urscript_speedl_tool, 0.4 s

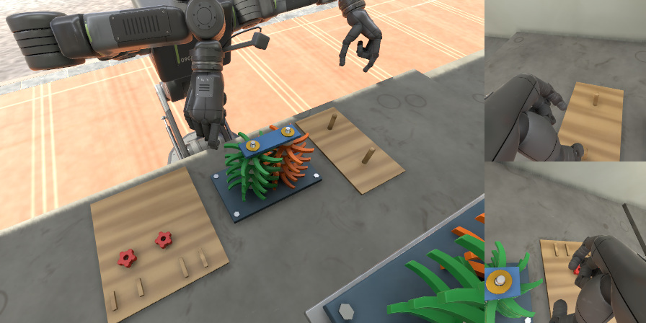R -56 396 368, 6 100 2, -13 3 -99, 28, tips 16 17 106, 16 77 108, 6 44 74, -10 41 66, -22 39 60. L 318 392 636, -23 87 -45, -89 0 46, 33, tips 15 -14 124, 15 -80 125, 7 -43 74, -10 -40 66, -21 -39 60. Base. Camera 626, -1 80 60, 100 1 0

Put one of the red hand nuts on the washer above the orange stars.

speedl(in_tool([0.000, 0.000, 0.000, 0.00, 0.00, 0.00]), a=5) # right
rq_move(113) # right
set_thumb([0.003, -0.047, 0.043]) # right
set_index([-0.003, 0.057, 0.042]) # right
set_middle([0.000, 0.000, 0.000]) # right
set_ring([0.000, 0.000, 0.000]) # right
set_little([0.000, 0.000, 0.000]) # right
speedl(in_tool([0.000, 0.000, 0.000, 0.00, 0.00, 0.00]), a=5) # left
rq_move(168) # left
set_thumb([0.000, 0.000, 0.000]) # left
set_index([0.000, 0.000, 0.000]) # left
set_middle([0.000, 0.000, 0.000]) # left
set_ring([0.000, 0.000, 0.000]) # left
set_little([0.000, 0.000, 0.000]) # left
set_base([0.000, 0.000, 0.000])
